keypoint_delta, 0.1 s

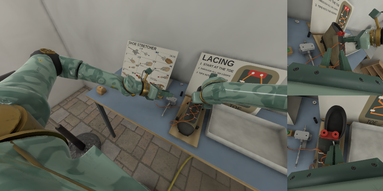R 299 416 355, 30 83 48, 95 -22 -21, 3. L 127 383 382, 92 37 14, 28 -38 -88, 24. Base. Camera 573, 0 72 69, 100 0 0

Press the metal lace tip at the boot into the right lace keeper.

R502501501507498500498500501 L501500501500501500500501500 B500500500
